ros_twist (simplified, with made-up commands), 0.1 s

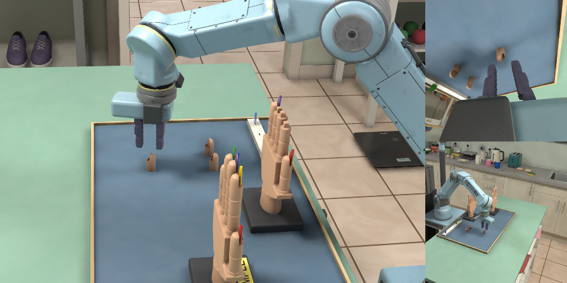R 591 -253 70, 0 1 -100, 97 -25 0, 25. Camera 676 782 688, -15 -85 -51, -99 15 5

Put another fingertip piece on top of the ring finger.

twist: {linear: {x: -0.002, y: -0.001, z: -0.091}, angular: {x: 0.00, y: 0.00, z: 0.00}}
gripper: {position: 0.025}
